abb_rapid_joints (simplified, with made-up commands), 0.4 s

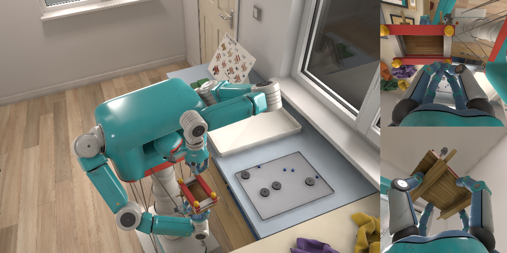R joints 43 1 -65 58 38 104 118, 384 0 305, -2 0 100, 100 0 2, 93, tips 0 -53 123, 39 0 123, 0 53 123, -41 0 124. L joints 113 39 -71 106 -64 92 -41, 334 34 387, 2 0 -100, -70 -71 -2, 0, tips 0 6 123, 7 0 125, 0 -5 123, -8 0 123. Torso joints 473. Base. Camera 919 -254 1203, -66 31 -68, 48 88 -6
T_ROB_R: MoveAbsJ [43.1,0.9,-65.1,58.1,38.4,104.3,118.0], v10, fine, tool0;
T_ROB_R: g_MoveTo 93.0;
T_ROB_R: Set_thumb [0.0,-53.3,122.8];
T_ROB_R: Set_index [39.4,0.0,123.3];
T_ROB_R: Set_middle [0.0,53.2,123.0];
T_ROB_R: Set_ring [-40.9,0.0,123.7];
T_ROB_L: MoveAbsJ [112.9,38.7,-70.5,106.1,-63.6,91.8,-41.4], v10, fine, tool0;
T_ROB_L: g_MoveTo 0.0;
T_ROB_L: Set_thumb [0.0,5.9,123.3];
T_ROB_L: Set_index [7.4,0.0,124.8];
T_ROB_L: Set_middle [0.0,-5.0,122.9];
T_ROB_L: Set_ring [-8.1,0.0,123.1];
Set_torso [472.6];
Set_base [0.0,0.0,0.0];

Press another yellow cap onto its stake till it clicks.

T_ROB_R: MoveAbsJ [42.7,0.9,-65.1,58.5,38.6,104.0,117.8], v10, fine, tool0;
T_ROB_R: g_MoveTo 78.4;
T_ROB_R: Set_thumb [0.0,-12.4,111.9];
T_ROB_R: Set_index [-9.6,0.0,94.4];
T_ROB_R: Set_middle [0.0,-1.9,102.9];
T_ROB_R: Set_ring [8.1,0.0,95.6];
T_ROB_L: MoveAbsJ [111.2,35.1,-73.5,87.2,-67.7,95.6,-57.2], v300, fine, tool0;
T_ROB_L: Set_thumb [0.0,-2.1,119.3];
T_ROB_L: Set_index [-6.6,0.0,116.7];
T_ROB_L: Set_middle [0.0,6.0,116.9];
T_ROB_L: Set_ring [2.9,0.0,117.1];
Set_base [-0.1,0.1,0.0];
